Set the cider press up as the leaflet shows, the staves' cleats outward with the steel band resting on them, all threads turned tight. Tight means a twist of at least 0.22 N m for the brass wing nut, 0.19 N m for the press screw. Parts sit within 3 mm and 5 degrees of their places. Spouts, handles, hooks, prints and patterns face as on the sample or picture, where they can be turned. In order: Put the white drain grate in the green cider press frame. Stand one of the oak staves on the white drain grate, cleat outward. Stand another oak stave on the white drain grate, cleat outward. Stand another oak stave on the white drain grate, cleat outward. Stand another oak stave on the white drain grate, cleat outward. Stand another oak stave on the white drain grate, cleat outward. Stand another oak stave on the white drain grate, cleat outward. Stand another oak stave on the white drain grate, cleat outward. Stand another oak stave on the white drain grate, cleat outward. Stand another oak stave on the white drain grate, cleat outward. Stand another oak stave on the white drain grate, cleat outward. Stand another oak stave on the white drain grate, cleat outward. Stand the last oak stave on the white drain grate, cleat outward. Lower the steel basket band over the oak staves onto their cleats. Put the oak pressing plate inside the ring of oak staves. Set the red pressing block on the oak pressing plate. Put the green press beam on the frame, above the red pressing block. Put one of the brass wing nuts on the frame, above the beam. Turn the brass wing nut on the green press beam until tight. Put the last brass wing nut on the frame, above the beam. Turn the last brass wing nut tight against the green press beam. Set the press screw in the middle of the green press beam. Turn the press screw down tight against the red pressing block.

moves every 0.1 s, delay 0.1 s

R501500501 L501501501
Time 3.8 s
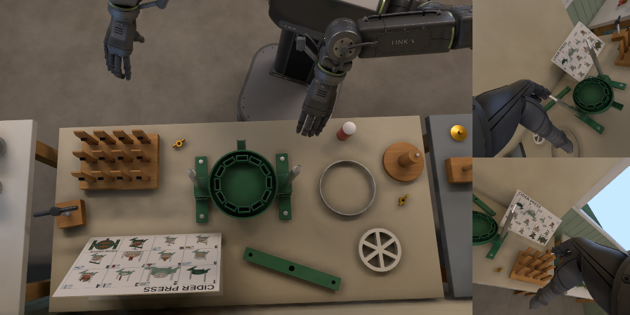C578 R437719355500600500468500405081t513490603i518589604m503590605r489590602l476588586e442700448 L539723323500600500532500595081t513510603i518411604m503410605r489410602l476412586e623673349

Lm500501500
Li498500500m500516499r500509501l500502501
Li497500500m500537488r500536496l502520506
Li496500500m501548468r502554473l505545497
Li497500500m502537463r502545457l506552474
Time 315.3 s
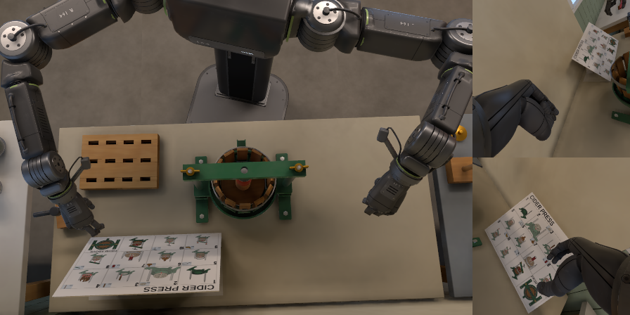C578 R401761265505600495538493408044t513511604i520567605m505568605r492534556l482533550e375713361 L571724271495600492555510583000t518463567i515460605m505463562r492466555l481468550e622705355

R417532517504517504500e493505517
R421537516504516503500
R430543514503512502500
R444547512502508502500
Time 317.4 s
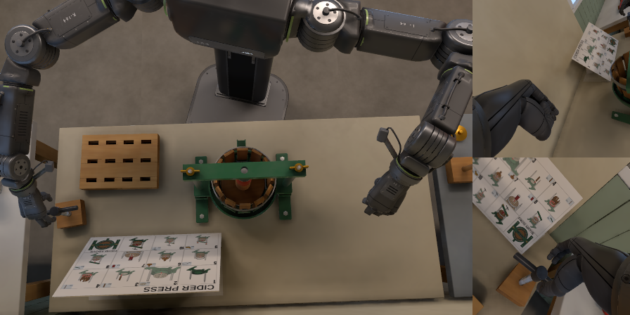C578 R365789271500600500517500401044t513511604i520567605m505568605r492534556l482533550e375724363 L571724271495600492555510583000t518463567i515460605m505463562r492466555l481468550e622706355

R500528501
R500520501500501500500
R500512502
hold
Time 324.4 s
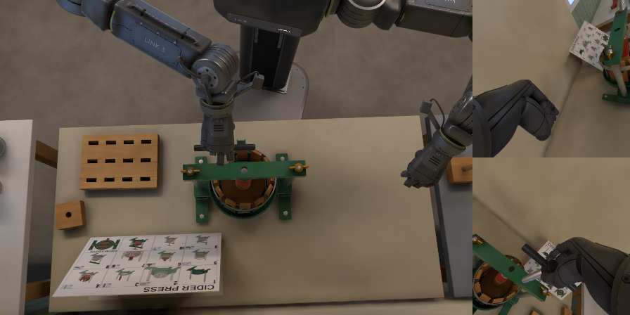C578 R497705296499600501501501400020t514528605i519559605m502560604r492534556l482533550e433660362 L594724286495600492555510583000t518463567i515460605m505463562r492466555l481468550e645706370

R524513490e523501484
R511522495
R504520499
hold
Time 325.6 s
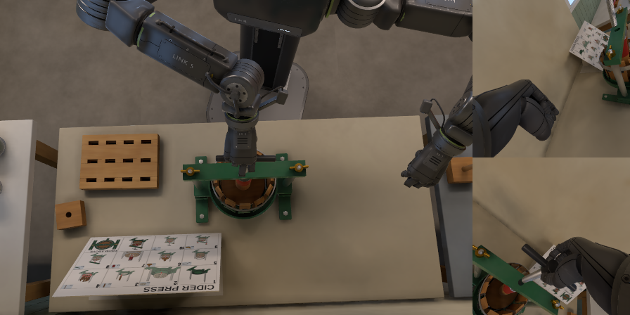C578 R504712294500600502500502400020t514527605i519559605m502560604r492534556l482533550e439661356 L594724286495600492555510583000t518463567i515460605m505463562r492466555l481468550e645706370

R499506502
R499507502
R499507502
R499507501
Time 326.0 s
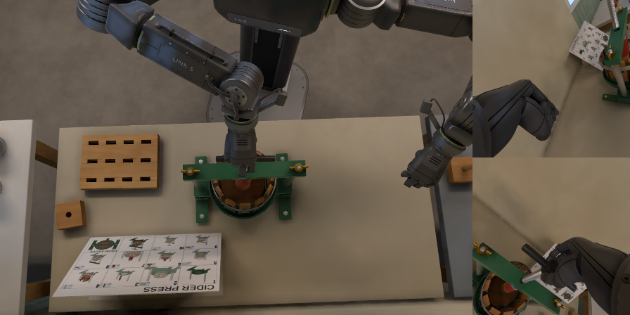C578 R504714294500600503501503400020t514528605i519559605m502560604r492534556l482533550e439662356 L594724286495600492555510583000t518463567i515460605m505463562r492466555l481468550e645706370

R499507501
R499507502
R499507502
hold
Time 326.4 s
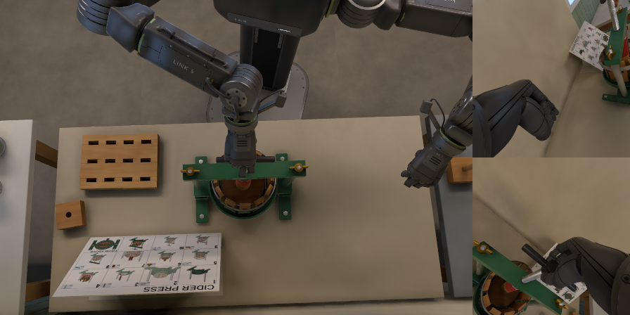C578 R504716294500600503501503400020t514528605i519559605m502560604r492534556l482533550e438663355 L594724286495600492555510583000t518463567i515460605m505463562r492466555l481468550e645706370

R499499501
R499499501
hold
hold
hold
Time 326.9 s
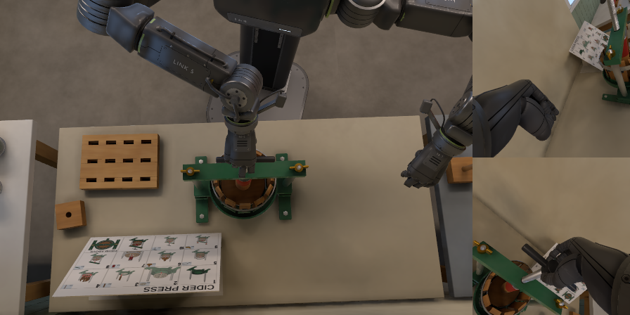C578 R504716294500600503501503400020t514527605i519559605m502560604r492534556l482533550e438663355 L594724286495600492555510583000t518463567i515460605m505463562r492466555l481468550e645706370

hold
R499500501500507500500
R500500501500514500500
R500500501500519500500e520486502
R500500501500521500500e525482504
R500500501499522500500
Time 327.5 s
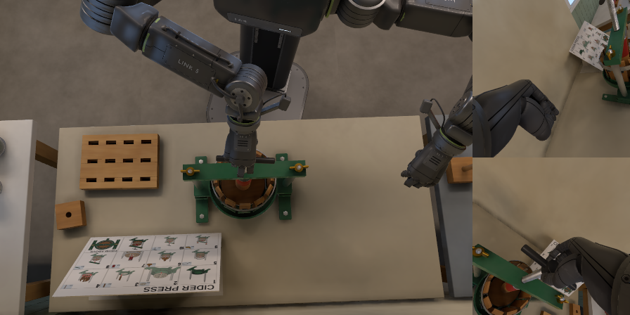C578 R504716294500600504487504401020t513527605i519559604m502560604r492534556l482533550e443660356 L594724286495600492555510583000t518463567i515460605m505463562r492466555l481468550e645706370

R500500501499522500500e525486502
R500500501499522500500e526487503
R500500501500521500500e529485505
R499500500500522500500e532484506
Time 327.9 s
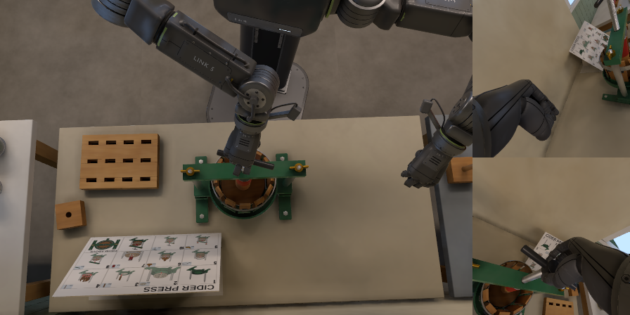C578 R504716293501600503463503407020t513527605i519559604m502560604r492534556l482533550e451655357 L594724286495600492555510583000t518463567i515460605m505463562r492466555l481468550e645706370

R499500500500521500500e532485507
R499499501499515500500
R499497501
R499496501
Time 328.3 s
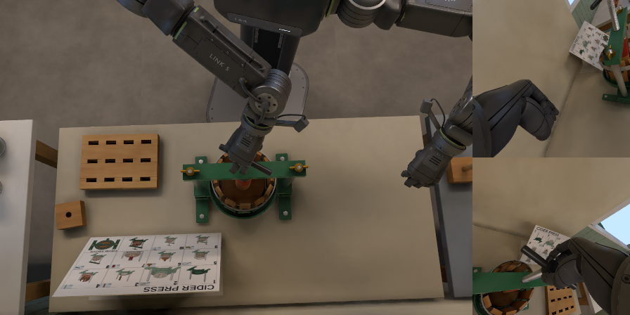C578 R504716293502600503445503417020t512527605i519559604m502560604r492534556l482533550e459652359 L594724286495600492555510583000t518463567i515460605m505463562r492466555l481468550e645706370

R499495501500501501500
hold
hold
hold
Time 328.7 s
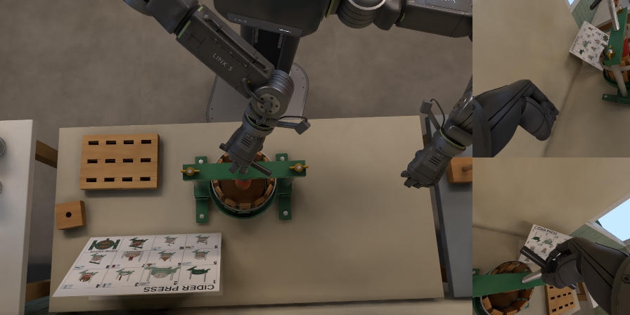C578 R504715293501600503443503418020t512527605i519559604m502560604r492534556l482533550e460651359 L594724286495600492555510583000t518463567i515460605m505463562r492466555l481468550e645706370

hold
R499498502t501515495i499493498m501493497
Rt500505499i500498500m500497500
Rt500499500i500501500m500501500
R499497502t500499500i500501500m500501500
R499492502t500498500i500502500m500502500
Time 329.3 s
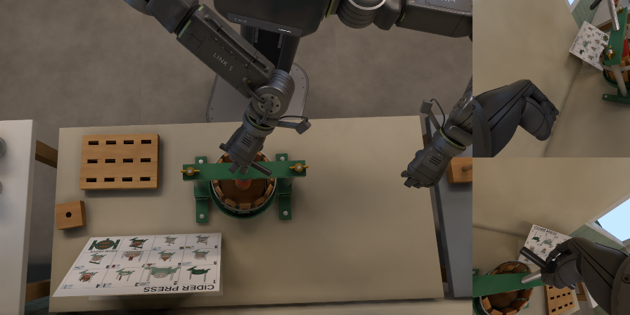C578 R504714293501600502443503418023t512525605i520560605m502561605r492534556l482533550e460651359 L594724286495600492555510583000t518463567i515460605m505463562r492466555l481468550e645705370

R499485502t500498500i500502500m500502500e504492508
R499479502t500493499i500506500m500506500e507488513
R499477502t500486499i500510500m501510500e507489513
R499482502t500488499m502507500e504493509
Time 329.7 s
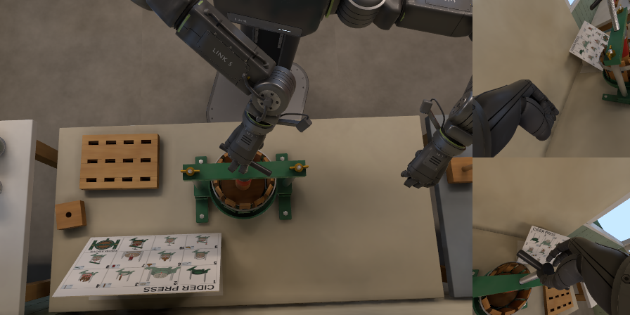C578 R504710293501600503443503418031t512521605i520564605m502565605r492534556l482533550e461648362 L594724286495600492555510583000t518463567i515460605m505463562r492466555l481468550e645705370

Ri500504501m503503501e502497504
Ri500499500m502498500
Ri500497500m501497500
R500500501
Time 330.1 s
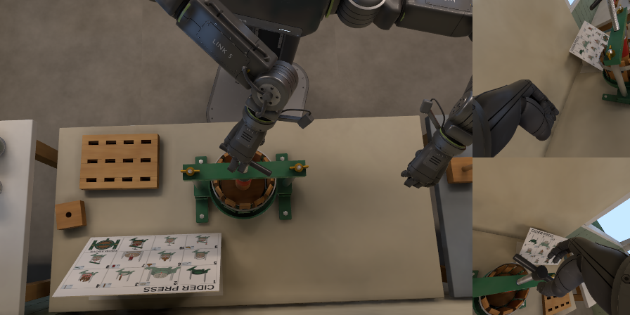C578 R504706293501600503443503418045t512511604i520568605m505569605r492534556l482533550e462648363 L594724286495600492555510583000t518463567i515460605m505463562r492466555l481468550e645706370

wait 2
Rt504502501i500503500
Rt524513499i501514499m501510502r500499503l501500501
Rt542533489i502531493m500531499r499508529l500499511
Rt542551474i502544482m499549489r494543545l494517533
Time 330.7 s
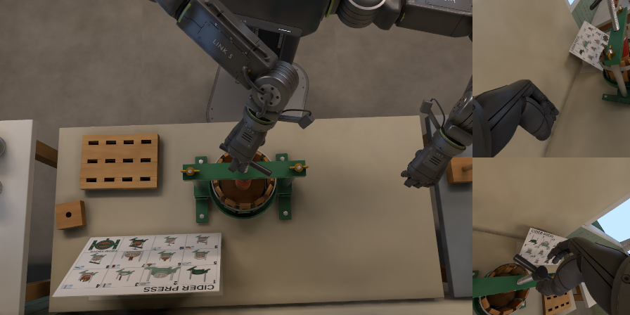C578 R504706293501600503443503418046t526517605i520576605m505573606r492533558l482533551e462648363 L594724286495600492555510583000t518463567i515460605m505463562r492466555l481468550e645706370

Rt520559463i501535481m498548480r494580528l485553531
Rt495550465i500519487m499531482r495581499l484569510
Rt485530479i500507494m499512490r497551481l487554490
Rt489511493i499500501m500502499l496521489
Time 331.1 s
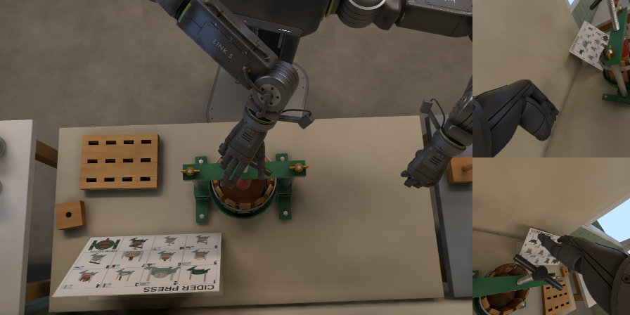C578 R504706293501600503443503418028t557580566i522615587m504626589r485612592l467589583e462648363 L594724286495600492555510583000t518463567i515460605m505463562r492466555l481468550e645706370

Rt496496504i495482514m499482513r500499500l499505495
Rt496483510i492453522m499442516r502460517l502484510
Rt488471511i493434517m501416489r505424502l509450508
Rt477463503i498442506m502430465r506423471l515435485
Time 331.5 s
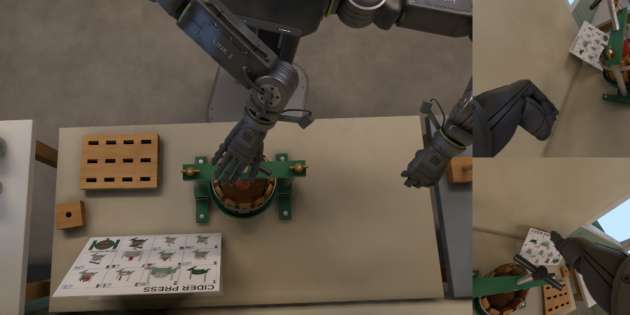C578 R504706293501600503443503418000t546576571i515588604m502590606r486599597l467592581e462648363 L594724286495600492555510583000t518463567i515460605m505463562r492466555l481468550e645706370

Rt476467496i501465498m503465462r505452459l513451469
Rt483478494i501485497l508480469
Rt490489496i500498500m500498493l503497485
Rt494496497i500497499m500500495r500499494
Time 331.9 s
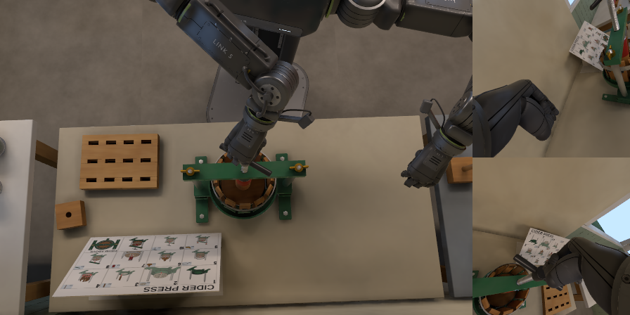C578 R504706293501600503443503418000t522540570i514543606m505536567r492534561l481533555e462648363 L594724286495600492555510583000t518463567i515460605m505463562r492466555l481468550e645706370

R503502503495497501500r500500495l500500496
R510505507487491504500t499499499
R516509511479485506500t499499500
R520511513474482507500e503490513
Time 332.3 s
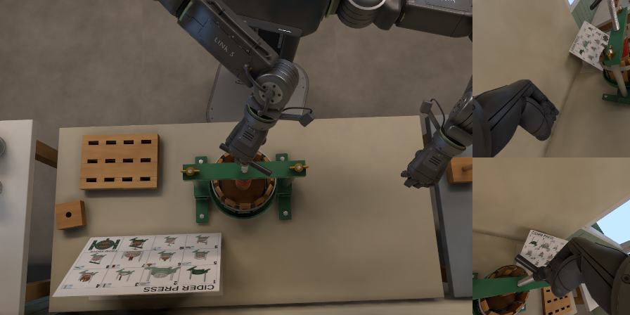C578 R506707293499600495448495415000t518537568i515540604m505537563r492534555l481532550e463645366 L594724286495600492555510583000t518463567i515460605m505463562r492466555l481468550e645706370

R519517513476483506500e498498503
R515525510482487503500e498505493
R509525507489492501500e500507491
R505518504e501504493
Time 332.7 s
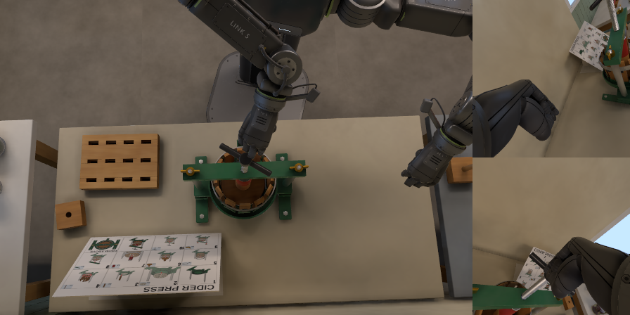C578 R512712296496595470464470412000t518537568i515539604m505537563r492534555l481532550e463646365 L594724286495600492555510583000t518463567i515460605m505463562r492466555l481468550e645706370

hold
hold
hold
hold
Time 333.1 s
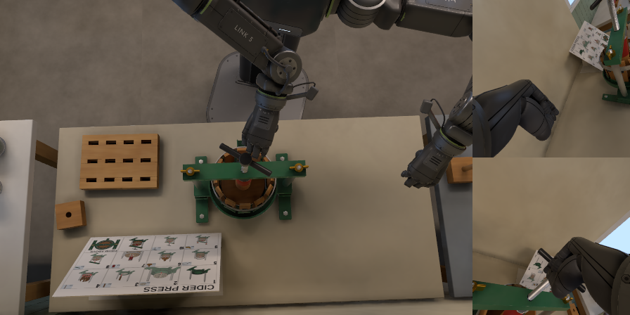C578 R513715297497594467466468412000t518537568i515539604m505537563r492534555l481532550e463646364 L594724286495600492555510583000t518463567i515460605m505463562r492466555l481468550e645705370

hold
hold
R498501502
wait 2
R498501501
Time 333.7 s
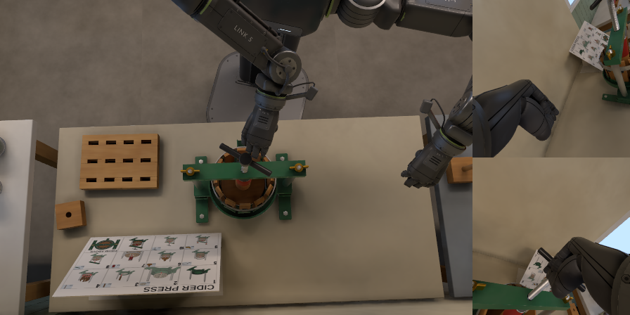C578 R512715297497594467465468412000t518537568i515539604m505537563r492534555l481532550e463646364 L594724286495600492555510583000t518463567i515460605m505463562r492466555l481468550e645705370

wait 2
R499500501
R499500498
R500500483
R498501466e498516481
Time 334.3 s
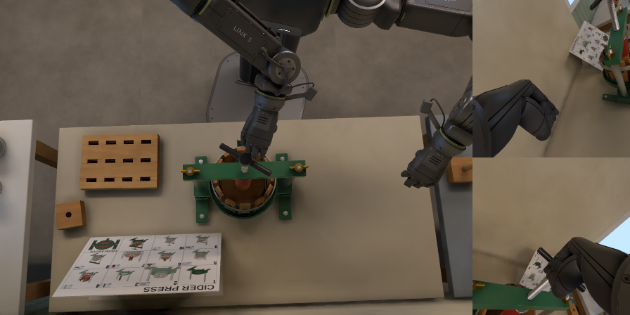C578 R512715296497594467465468412000t518537568i515539604m505537563r492534555l481532550e463647364 L594724286495600492555510583000t518463567i515460605m505463562r492466555l481468550e645705370

R483502458e484521478
R466502462e466524481
R450502480i500502501e450519492
R443502501e445510507
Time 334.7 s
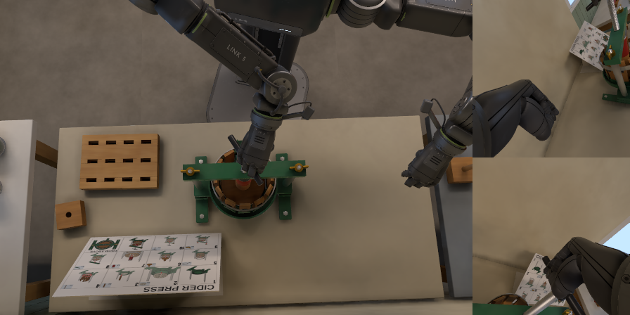C578 R507716284497595467466468412000t517537568i515538604m505537563r492534555l481532550e455654357 L595724286495600492555510583000t518463567i515460605m505463562r492466555l481468550e645706370

R450502526i500502501e451499520
R464503544499500500500i499503501e463490529
R488502554e485482529
R510502555e504480523
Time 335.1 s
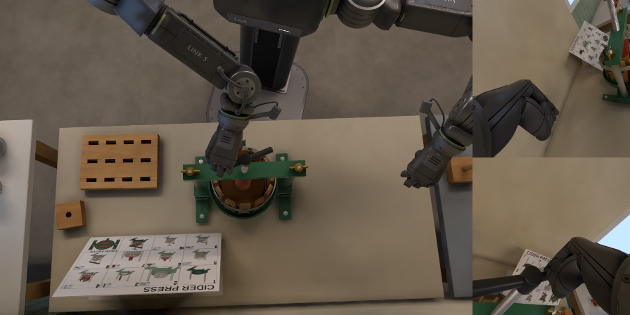C578 R492716291497594466466467412000t517537568i514541605m505537563r492534555l481532550e442652364 L594724286495600492555510583000t518463567i515460605m505463562r492466555l481468550e645706370

R532502544e525483509
R547503528e540489496
R553503504i500498499e547497485
R551503482i500497499e546505478
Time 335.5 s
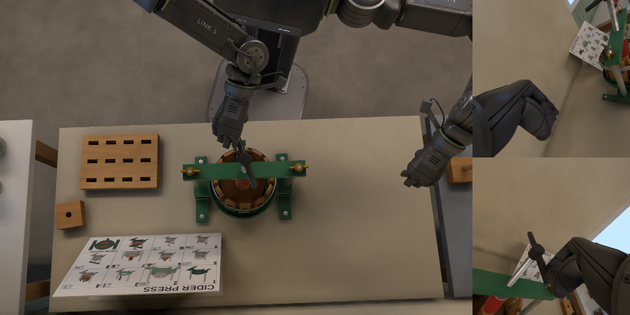C578 R501717304497594466465467412000t517537568i514543605m505537563r492534555l481532550e452648365 L594724286495600492555510583000t518463567i515460605m505463562r492466555l481468550e645706370

R537503463e535513475
R518503450i499500500e520517475
R492503449i500499500e497521478
R469502454
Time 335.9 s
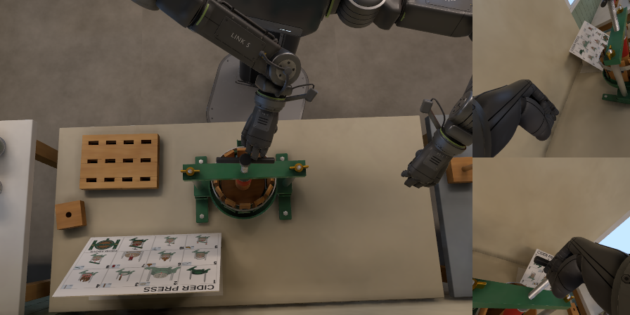C578 R513717292497594467465468412000t517537568i515539604m505537563r492534555l481532550e461653357 L594724286495600492555510583000t518463567i515460605m505463562r492466555l481468550e645705370

R451502472
R443502493i499502501
R447502519
R458502538i499503501e462488529
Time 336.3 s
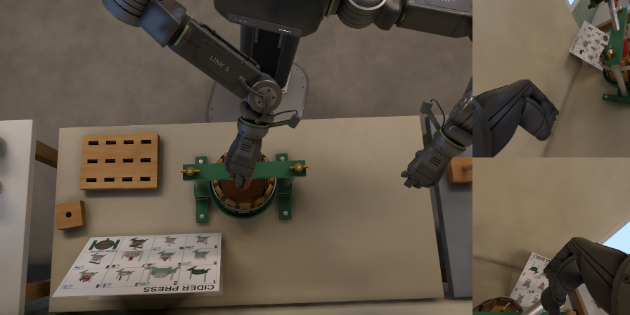C578 R499718283497594467465468412000t518537568i515538604m505537563r492534555l481532550e447655358 L594724286495600492555510583000t518463567i515460605m505463562r492466555l481468550e645706370

R480502551e481481531
R502503556e500479525
R526503549e520482512
R543503534e535487500
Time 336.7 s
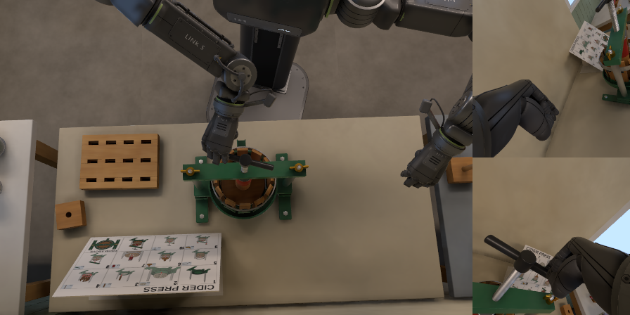C578 R493718298497594466466467412000t517537568i514542605m505537563r492534555l481532550e444650366 L594724286495600492555510583000t518463567i515460605m505463562r492466555l481468550e645706370

R552503511i500498499e546495488
R553503489i500497499e547503480
R542503468e538512476
R525503454i500499500e525517475
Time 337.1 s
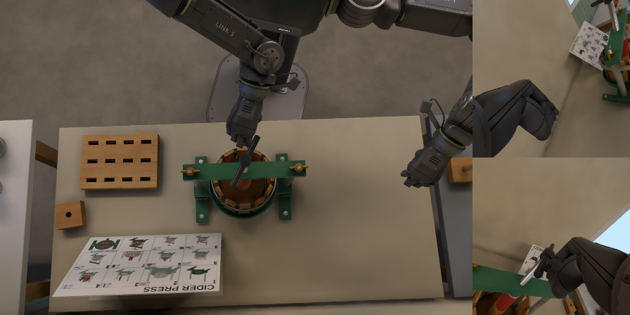C578 R509719301496594466465467412000t517537568i514541605m505537563r492534555l481532550e459649361 L594724286495600492555510583000t518463567i515460605m505463562r492466555l481468550e645706370

R500502448i500498499e502521477
R477502451i500501500
R456502466i500501500
R445502485i499502501
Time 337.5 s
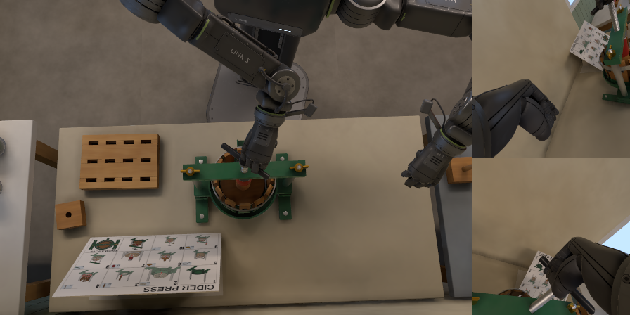C578 R510720285497594467465468412000t517537568i515536603m505537563r492534555l481532550e457656355 L594724286495600492555510583000t518463567i515460605m505463562r492466555l481468550e645706370

R445502511e449503515
R453502532i500501501e452497523
R472503548i499503501e466492525
R493503555i499503501e487485523
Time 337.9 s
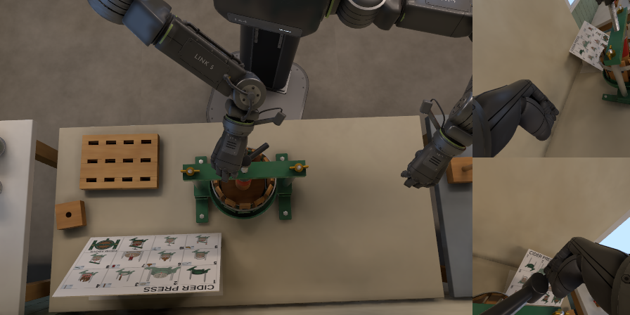C578 R493720288497594466466467412000t517537568i515539604m505537563r492534555l481532550e442655361 L594724286495600492555510583000t518463567i515460605m505463562r492466555l481468550e645706370

R519502551e518477518
R538502541e538477508
R551502519e551486495
R555503498i500498499e551498485
